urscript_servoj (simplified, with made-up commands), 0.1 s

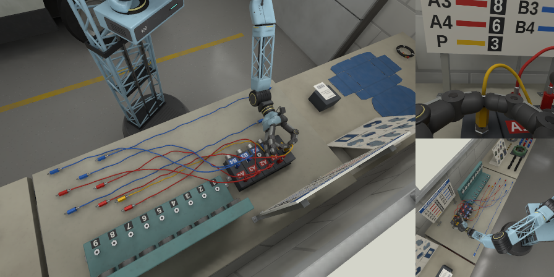R joints -32 83 -32 88 -115 55 -85, 941 -62 120, 81 -58 -4, -58 -82 1, 0, tips 0 -13 159, 30 95 176, 0 9 161, -30 95 176. Torso joints 725. Base. Camera 796 -588 907, -19 40 -89, 84 54 6
servoj([-0.5658, 1.4526, -0.5645, 1.5332, -2.0123, 0.9562, -1.4843])
rq_move(255)
set_thumb([0.000, -0.013, 0.159])
set_index([0.030, 0.095, 0.176])
set_middle([0.000, 0.009, 0.161])
set_ring([-0.030, 0.095, 0.176])
set_torso([0.725])
set_base([0.000, 0.000, 0.0000])

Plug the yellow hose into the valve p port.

servoj([-0.5559, 1.4696, -0.5506, 1.5125, -2.0076, 0.9636, -1.4943])
set_thumb([0.000, 0.010, 0.142])
set_middle([0.000, -0.026, 0.131])
set_base([0.000, 0.000, -0.0003])
